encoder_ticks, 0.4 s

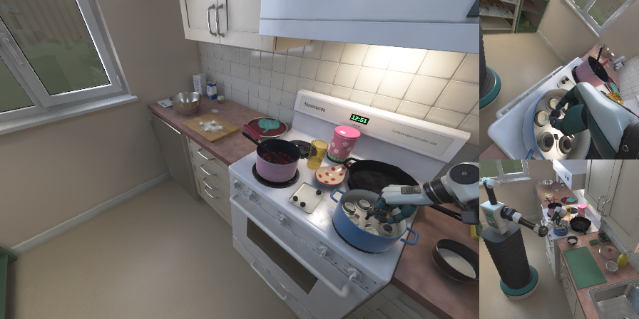R joints 19 60 94 91 -89 -51, 435 -435 1065, 0 -1 -100, 49 87 -1, 8, tips 16 30 125, 15 63 126, 7 44 68, -10 41 61, -21 40 55. Torso joints 449. Base. Head 2 38. Camera 77 -3 1564, 79 3 -62, 3 -100 0
2266,2732,3121,3084,1036,1467,8,16,30,125,15,63,126,7,44,68,-10,41,61,-21,40,55,449,0,0,2048,2070,2481

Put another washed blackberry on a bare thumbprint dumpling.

2236,2700,3098,3058,1061,1430,0,17,36,123,16,57,124,6,44,69,-10,41,61,-21,40,55,449,0,0,2048,2071,2481
